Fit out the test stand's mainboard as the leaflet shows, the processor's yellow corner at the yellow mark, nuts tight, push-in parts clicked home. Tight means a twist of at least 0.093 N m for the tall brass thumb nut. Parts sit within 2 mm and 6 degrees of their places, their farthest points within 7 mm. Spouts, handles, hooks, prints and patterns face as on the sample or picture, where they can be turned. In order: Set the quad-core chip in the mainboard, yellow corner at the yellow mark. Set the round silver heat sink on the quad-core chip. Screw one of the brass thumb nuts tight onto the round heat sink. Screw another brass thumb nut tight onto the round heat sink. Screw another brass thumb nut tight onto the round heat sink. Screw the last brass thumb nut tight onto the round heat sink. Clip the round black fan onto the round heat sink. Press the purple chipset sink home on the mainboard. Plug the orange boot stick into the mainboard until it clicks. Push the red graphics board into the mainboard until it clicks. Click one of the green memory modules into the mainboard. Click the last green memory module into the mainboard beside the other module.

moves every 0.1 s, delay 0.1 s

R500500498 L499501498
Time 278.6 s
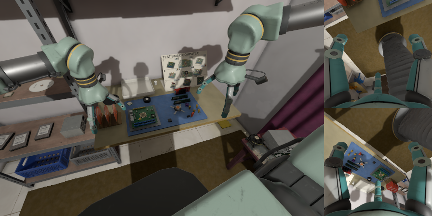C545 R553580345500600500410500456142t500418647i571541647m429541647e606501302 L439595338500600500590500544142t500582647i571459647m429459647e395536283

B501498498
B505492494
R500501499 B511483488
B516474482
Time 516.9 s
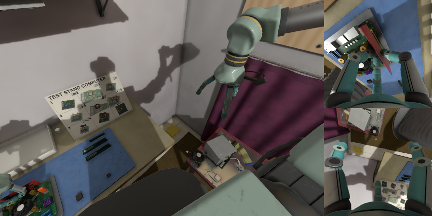C545 R553581345500600500410500456142t500418647i571541647m429541647e606501303 L355649279498600501432498573009t500515646i508492645m492492646e358567212

L501472499
Lt500497498m501502499
L501493499t500500499i504498501m496498501
Lt500503501i505497501m494497501
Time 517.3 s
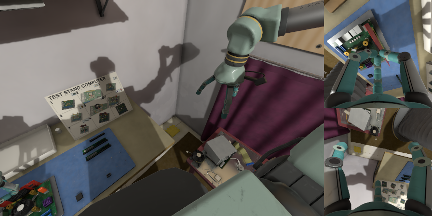C545 R553581345500600500410500456142t500418647i571541647m429541647e606501303 L355641279499600502432498573005t500512645i508495645m493495645e357564209

Lt500504502i505497501
L501501499t500503502i503498501m496498501
L502501499t500504501i504498501m495498501
L508498504499500500500t500504501
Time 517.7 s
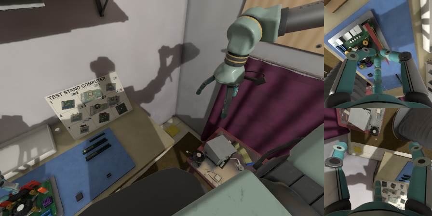C545 R553581345500600500410500456142t500418647i571541647m429541647e606501303 L355641279499600502432498573015t500516646i513492646m487492646e357564209

L515496511498500499500
L526495521
L535497529
L543498536500501500500
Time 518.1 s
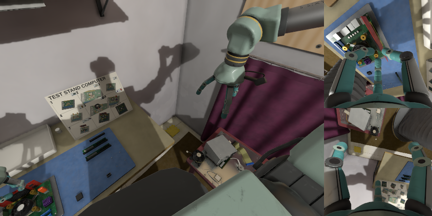C545 R553581345500600500410500456142t500418647i571541647m429541647e606501304 L359640282500600500432500573022t500519647i516491646m483490647e358564214

L548499539
L550500541
L551501540
L550501541
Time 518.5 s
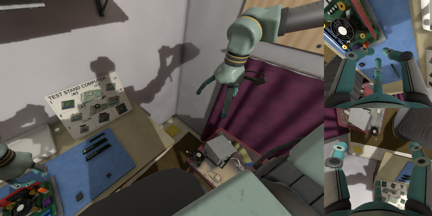C545 R553581345500600500410500456142t500418647i571541647m429541647e606501303 L374639295500600500433500574022t500519647i516491646m483490647e359566227

L550500541500501500500
L550500541
L550500541
L551501541
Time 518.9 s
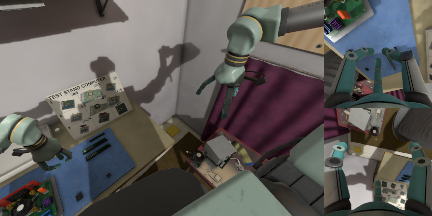C545 R553581345500600500410500456142t500418647i571541647m429541647e606501303 L389639308500600500433500574022t500519647i516491646m483490647e365569245

L549503540
L544510535
L536518529
L523524518500501500500
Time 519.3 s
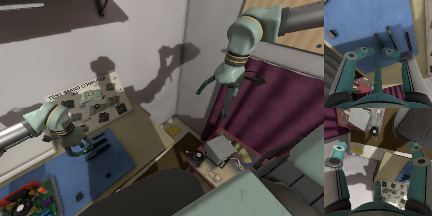C545 R553581345500600500410500456142t500418647i571541647m429541647e606501303 L406639322500600500433500575022t500519647i516491646m483490647e375572262

L511525508
L503518501
L500510498
hold
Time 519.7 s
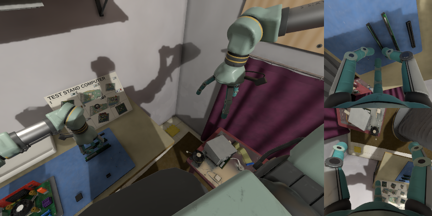C545 R553581345500600500410500456142t500418647i571541647m429541647e606501303 L414647329500600499434500575022t500519647i516491646m483490647e381576268

hold
hold
hold
hold
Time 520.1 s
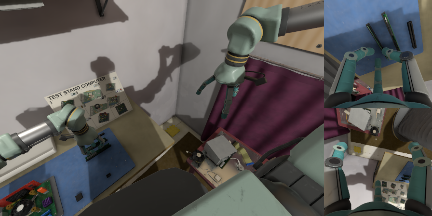C545 R553581345500600500410500456142t500418647i571541647m429541647e606501303 L414648329500600500434500575022t500519647i516491646m483490647e381577268

L498500499
hold
hold
hold
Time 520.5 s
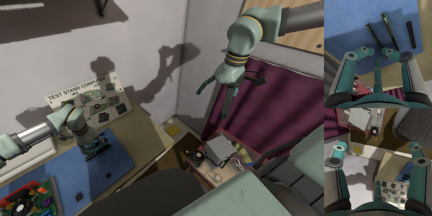C545 R553581345500600500410500456142t500418647i571541647m429541647e606501303 L414648329500600500434500575022t500519647i516491646m483490647e381577268

L498503500
L497505501
L498510500
L499514499
L499519499
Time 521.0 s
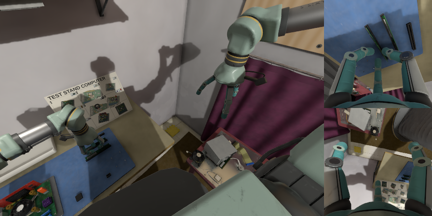C545 R553581345500600500410500456142t500418647i571541647m429541647e606501303 L413650329500600500434500575022t500519647i516491646m483490647e381578268

L500522499
L500520499
L500516499
hold
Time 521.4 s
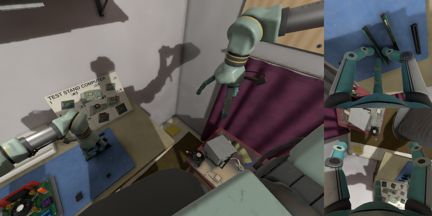C545 R553581345500600500410500456142t500418647i571541647m429541647e606501303 L413656329500600500434500575022t500519647i516491646m483490647e383581268

L500505498
hold
hold
hold
Lt500495500i497502500m504502500
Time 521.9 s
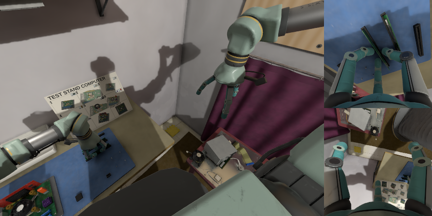C545 R553581345500600500410500456142t500418647i571541647m429541647e606501303 L413658329500600500434500575022t500519647i516491646m483490647e383583268

Li496502500
Lt500494500i496502500m504502500
Lt500494500i496502500m505503500
Lt500494500i496503500
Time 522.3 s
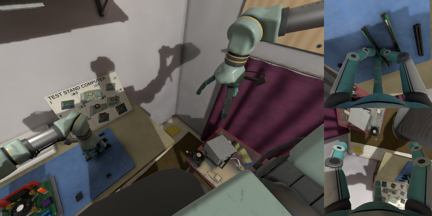C545 R553581345500600500410500456142t500418647i571541647m429541647e606501303 L413658329500600500434500575013t500513647i513493647m487492647e383583268

Lt500494500i496503500m505503500
Lt500499500i495503500m505503500
Lt500500499i500500499m506503499
L499501499i500500499m506504499
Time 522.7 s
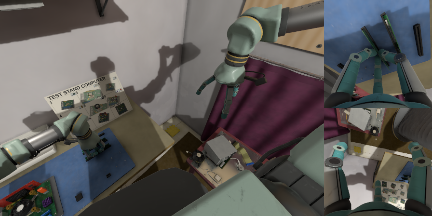C545 R553581345500600500410500456142t500418647i571541647m429541647e606501303 L413658329500600500434500575006t500510648i510494648m491494648e383583268

Lt500487494i487508492m513508492
Lt500478488i475515483m524514481
Lt500472482i469518474m530519471
hold
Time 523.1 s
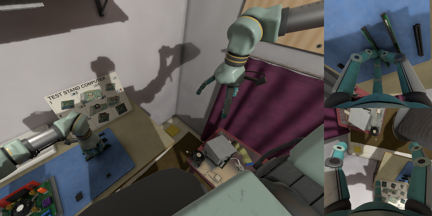C545 R553581345500600500410500456142t500418647i571541647m429541647e606501303 L413658329500600500434500575000t500508646i506495646m495495647e383583268

hold
L499494499
L499487499
L500477499
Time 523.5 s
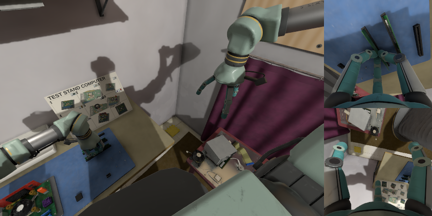C545 R553581345500600500410500456142t500418647i571541647m429541647e606501303 L413657329500600500434500575000t500507646i506495645m495495646e383583268

L500469498
L500457497
L497448492
L489455476
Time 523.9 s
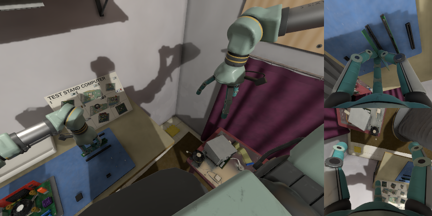C545 R553581345500600500410500456142t500418647i571541647m429541647e606501303 L413645329500600500434500575000t500507646i506495645m495495646e381577268

L480470456
L474486442
L471495436
L471500435
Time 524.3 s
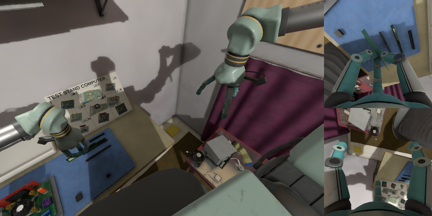C545 R553581345500600500410500456142t500418647i571541647m429541647e606501303 L406635315500600500434500575000t500507646i506495645m495495646e371569257

L471502435
L472502435
L472501435
L472501436
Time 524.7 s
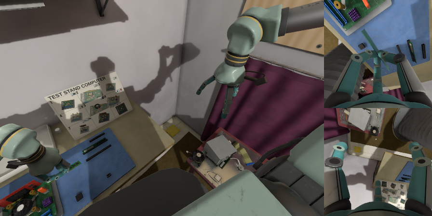C545 R553581345500600500410500456142t500418647i571541647m429541647e606501303 L397635293500600500434500575000t500507646i506495645m495495646e361567236

L471501436500499500500
L471501435
L472502436
L473508438
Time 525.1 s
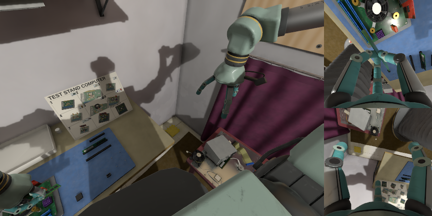C545 R553581345500600500410500456142t500418647i571541647m429541647e606501303 L387635271500600500433500575000t500507646i506495645m495495646e357564212

L476516443
L483527460
L491534479
L497533493
